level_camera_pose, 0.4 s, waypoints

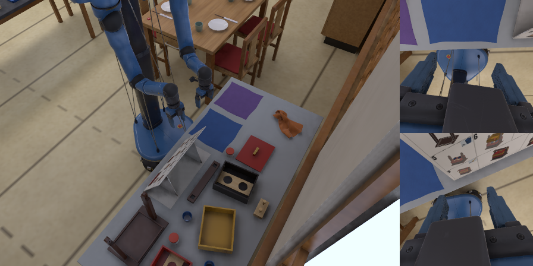R -126 1274 976, 11 98 -14, -73 -2 -69, 66. L 25 1292 1147, 0 100 0, -72 0 -70, 94. Base. Camera 1531, 0 82 58, 100 0 0
R469819494511598486427498431066 L506823537500600500428500430094 B500500500

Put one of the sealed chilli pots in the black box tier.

R488807488516597479427497432062
